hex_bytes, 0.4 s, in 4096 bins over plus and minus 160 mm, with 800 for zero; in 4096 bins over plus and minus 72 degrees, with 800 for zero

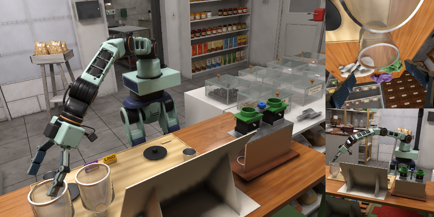R -374 448 558, -46 76 -46, 72 1 -70, 125. Base. Camera 647, -3 41 91, 100 8 0

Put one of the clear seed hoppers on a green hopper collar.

86B82B83D800800800180800800800
